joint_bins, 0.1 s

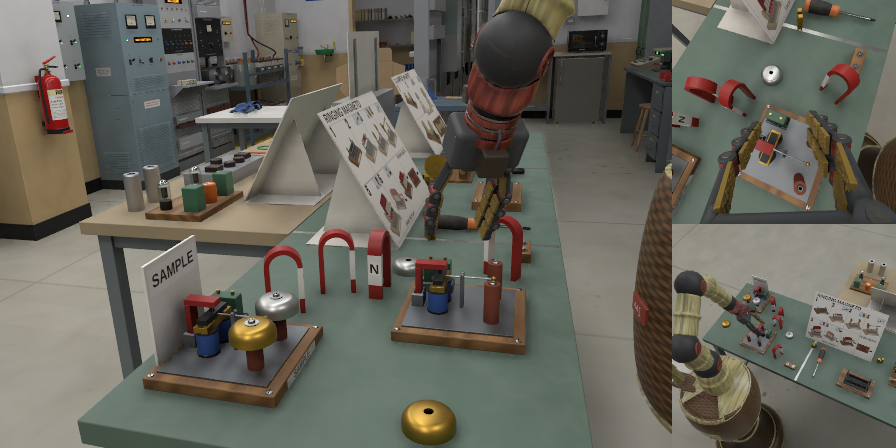R joints -16 -13 63 103 -57 36 -43, 447 -26 137, 20 -46 -87, -94 -32 -5, 66. Torso joints 319. Base. Camera 445 798 400, 21 -93 -31, -98 -20 -5

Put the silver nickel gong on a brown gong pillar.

148 143 111 129 151 117 94 155 128 128 128 128
